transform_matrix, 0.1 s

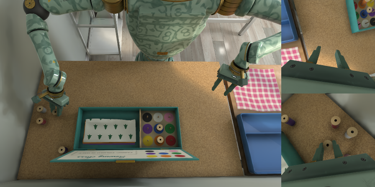R 484 -540 37, 46 -27 -85, -49 -87 1, 28. L 411 243 143, 34 -17 -93, -43 -90 1, 48. Base. Camera 706 -149 842, -37 3 -93, 1 100 3
right matrix: 0.742 -0.491 0.456 0.484 -0.411 -0.871 -0.269 -0.540 0.529 0.012 -0.849 0.037; gripper: 0.028
left matrix: 0.837 -0.430 0.340 0.411 -0.395 -0.903 -0.168 0.243 0.379 0.007 -0.925 0.143; gripper: 0.048
base: 0.000 0.000 0.000

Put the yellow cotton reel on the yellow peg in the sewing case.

right matrix: 0.741 -0.492 0.457 0.483 -0.412 -0.871 -0.269 -0.540 0.530 0.012 -0.848 0.051; gripper: 0.023
